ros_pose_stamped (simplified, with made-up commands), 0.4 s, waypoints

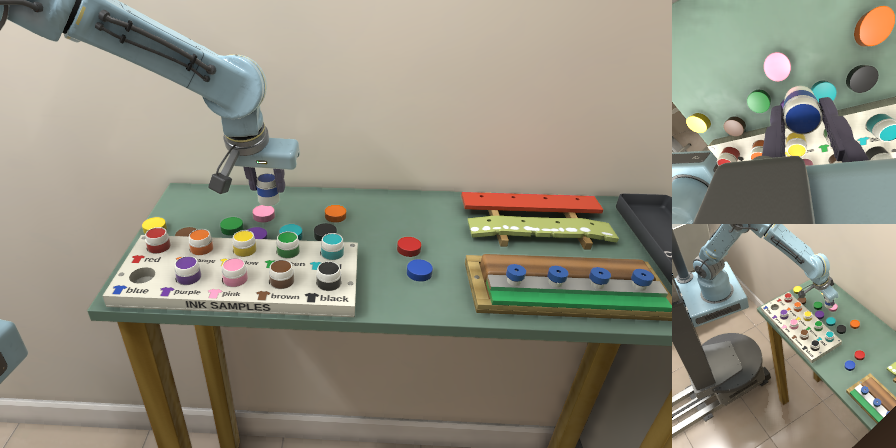R 443 -430 95, 26 2 -96, 9 -100 1, 36. Base. Camera -274 -748 535, 80 20 -56, 24 -97 0
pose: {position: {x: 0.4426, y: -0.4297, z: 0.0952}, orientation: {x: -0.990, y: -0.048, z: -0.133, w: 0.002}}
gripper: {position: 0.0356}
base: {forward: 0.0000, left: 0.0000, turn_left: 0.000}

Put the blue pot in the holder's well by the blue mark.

pose: {position: {x: 0.3088, y: -0.3367, z: 0.0967}, orientation: {x: -0.990, y: -0.048, z: -0.131, w: 0.003}}
gripper: {position: 0.0322}
